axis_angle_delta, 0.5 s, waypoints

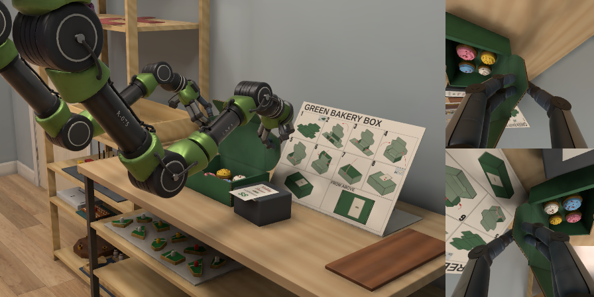R 781 -80 183, 43 44 -79, -87 44 -22, 7, tips 0 -12 146, 12 11 147, -12 14 146. L 781 222 182, 42 -45 -79, 87 44 22, 8, tips 0 12 146, 12 -15 146, -12 -12 147. Base. Camera -336 -1170 614, 62 73 -28, 77 -64 1

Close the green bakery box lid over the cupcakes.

right position: -2.9 2.2 -0.1; rotation: 0.26 0.32 -0.91 35.6; gripper: 0.0; thumb: 0.0 2.0 -1.0; index: 0.0 -1.6 -0.7; middle: 0.0 -1.4 -0.5
left position: -2.9 -2.3 -0.1; rotation: -0.25 0.31 0.92 35.4; gripper: 0.0; thumb: 0.0 -0.1 0.0; index: 0.0 0.7 0.1; middle: 0.0 0.1 0.0
base: 0.0 0.0 0.0
